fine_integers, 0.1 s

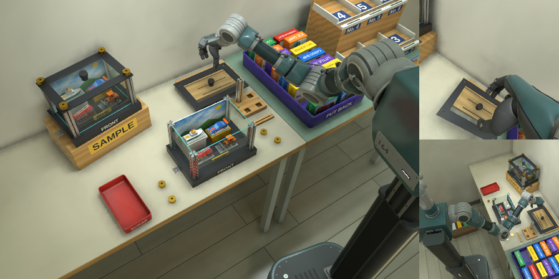R 256 -714 220, 3 -1 -100, 22 -98 2, 53, tips 15 12 125, 23 81 125, 6 81 125, -10 41 66, -21 40 58. Base. Camera 639 327 1130, -22 -59 -78, -94 34 0
25559,-71439,22012,31075,3415,371,5322,1469,1242,12451,2328,8069,12513,610,8060,12476,-1006,4074,6590,-2131,3983,5849,0,0,0

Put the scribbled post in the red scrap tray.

28751,-65540,22257,31150,3447,402,5334,1477,1256,12463,2324,8068,12512,611,8044,12475,-1008,4081,6635,-2131,3883,5949,0,-1,4
